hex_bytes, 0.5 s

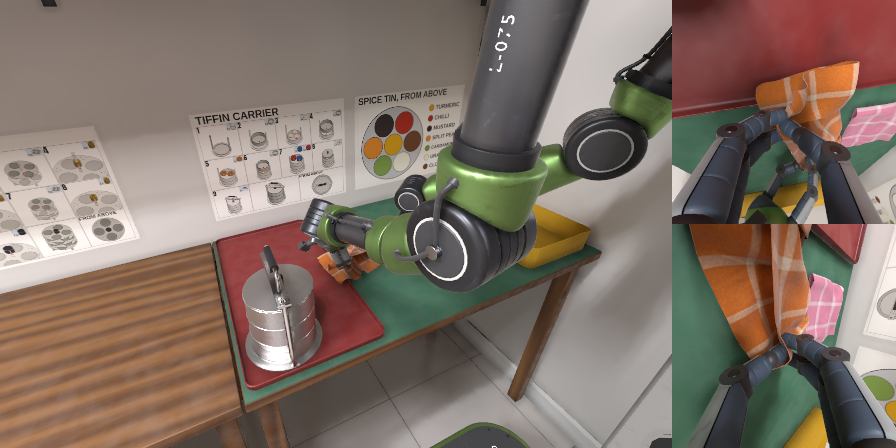R 119 522 776, -36 69 63, -41 -72 56, 0, tips 0 -1 145, 12 4 147, -12 5 148. L 0 508 682, 26 93 26, -26 -19 95, 0, tips 0 4 146, 12 -5 147, -12 -4 148. Base. Camera 570, -2 50 87, 100 4 0

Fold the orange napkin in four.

81776581B800800800FFF8008008008008008008008008007E476E86D800800800FED800800800800800800800800800800800800
